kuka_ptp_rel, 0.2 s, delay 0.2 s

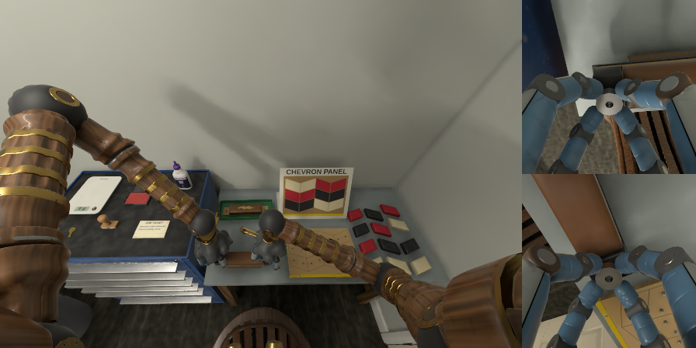R joints 57 33 -109 130 34 -114 141, 393 -53 89, 0 0 -100, 34 -94 0, 26, tips 0 -24 178, 23 -1 178, 0 22 177, -23 -1 177. L joints 26 104 -145 135 55 -43 -115, 402 159 90, 0 -1 -100, 60 -80 0, 26, tips 0 23 179, 23 0 179, 0 -22 179, -23 -1 179. Torso joints 442. Base. Camera 117 -4 886, 68 -4 -73, -6 -100 0

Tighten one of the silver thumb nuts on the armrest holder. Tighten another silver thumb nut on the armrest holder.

R: PTP_REL {A1 -1.91, A2 2.86, A3 -0.18, A4 -0.02, A5 2.28, A6 1.83, A7 -6.72}
R: GRIP(31.4)
R: SET_thumb({thumb_x 0.0, thumb_y -2.2, thumb_z 0.8})
R: SET_index({index_x 1.0, index_y 0.3, index_z -0.6})
R: SET_middle({middle_x -0.1, middle_y 1.1, middle_z 0.3})
L: PTP_REL {A1 3.96, A2 -3.20, A3 3.30, A4 -0.10, A5 1.03, A6 -4.39, A7 5.22}
L: GRIP(36.4)
L: SET_thumb({thumb_x 0.0, thumb_y 4.8, thumb_z 1.0})
L: SET_index({index_x 3.6, index_y 0.2, index_z 0.5})
L: SET_middle({middle_x 0.2, middle_y -4.3, middle_z -0.1})
L: SET_ring({ring_x -4.8, ring_y 0.2, ring_z -0.1})
